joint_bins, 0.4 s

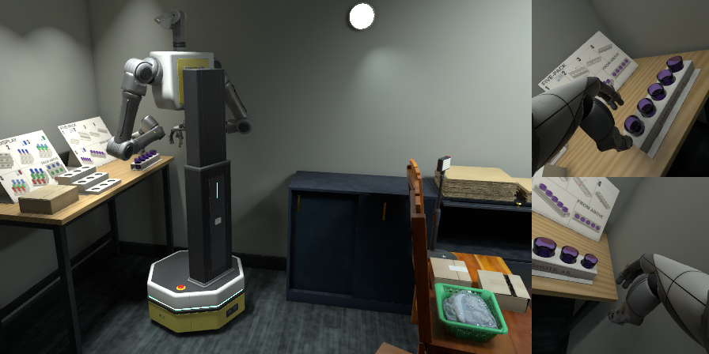R joints -17 33 -27 124 -12 -54 45, 445 -293 110, 21 0 -98, 98 -1 21, 53, tips 13 16 134, 26 85 135, 7 85 135, -11 44 71. L joints 10 17 -68 112 -29 -84 70, 442 3 112, 18 0 -98, -98 3 -18, 64, tips 12 -10 134, 26 -91 135, 6 -91 135, -10 -43 68. Torso joints 880. Base. Camera -1585 1520 665, 56 -78 -28, -81 -59 1

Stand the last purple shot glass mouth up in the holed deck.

128 128 128 128 128 128 128 131 128 128 128 128 128 128 128 128 128 128 128 128 136 120 132 163 133 88 105 162 128 128 128 128 128 128 128 128 128 128 128 129 127 128 128 128
